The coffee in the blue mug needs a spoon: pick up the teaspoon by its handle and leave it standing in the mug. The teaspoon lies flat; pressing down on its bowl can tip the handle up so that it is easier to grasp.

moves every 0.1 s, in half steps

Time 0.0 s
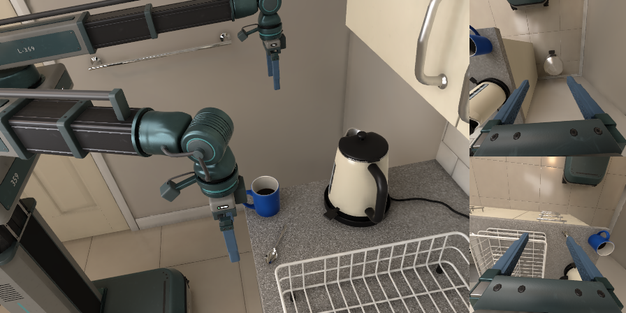C541 R481641350500600500488500599080e456578358 L514641497500600500488500599080e488578495

R498496501500500500460 L498496501
R500496504502496499460
R504496514502492496460
R512496526503484493460
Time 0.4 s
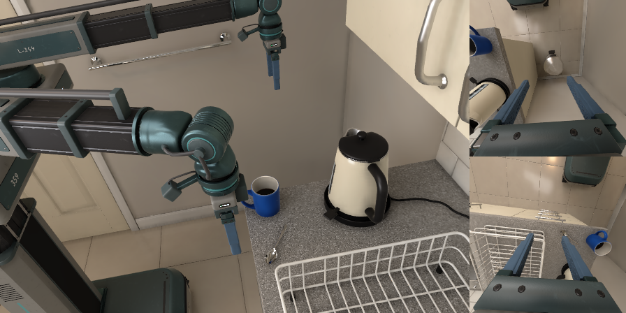C541 R482641352502600501484499599051e456578358 L514641497500600500488500599080e488578495

R519496538505476490473
R525494546506470487500
R525494550506468487500
R525494550506468487500
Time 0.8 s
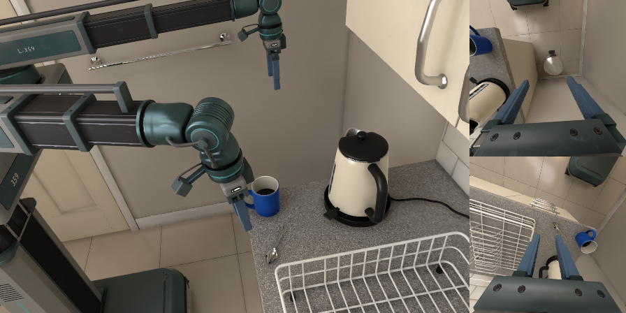C541 R487641362509599506462498593032e457578363 L514641497500600500488500599080e488578495

R525492550506470487500
R527492549505470485500 L497496499
R527490549505470485500
R526490552505470485500
